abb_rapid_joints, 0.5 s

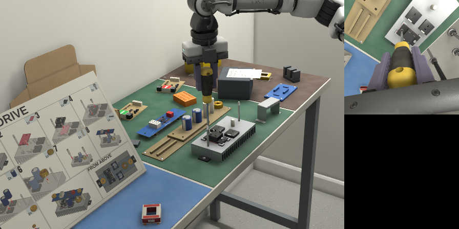R joints 26 113 -78 101 -64 96 93, 650 229 197, 0 0 -100, -25 -97 0, 31. Torso joints 615. Base. Camera -306 831 697, 79 -41 -46, -49 -87 -7
MoveAbsJ [26.3,113.4,-77.8,100.7,-64.4,96.4,92.9], vmax, fine, tool0;
g_MoveTo 31.3;
Set_torso [615.2];
Set_base [0.0,0.0,0.0];

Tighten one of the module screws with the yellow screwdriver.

MoveAbsJ [26.9,114.8,-78.6,101.6,-63.6,95.3,153.2], vmax, fine, tool0;
g_MoveTo 21.8;
Set_torso [614.2];
